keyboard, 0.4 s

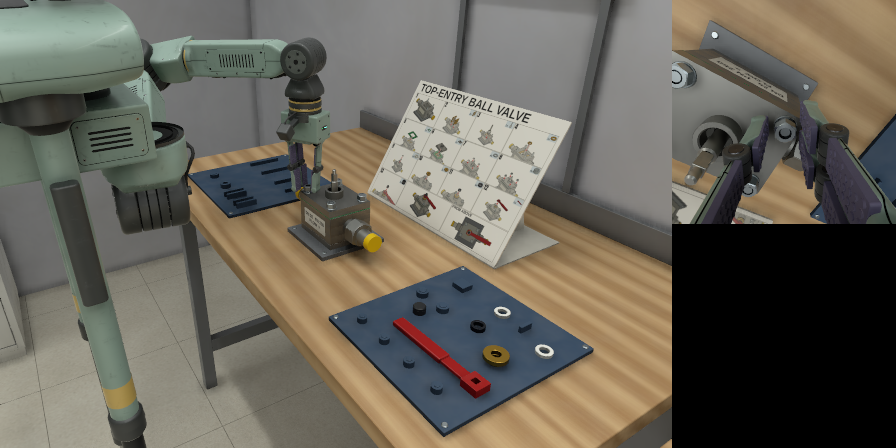R -60 421 1010, 0 100 1, -87 0 49, 26. Base. Camera 534, 0 46 89, 100 0 0

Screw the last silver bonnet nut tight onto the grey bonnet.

> d2 q47
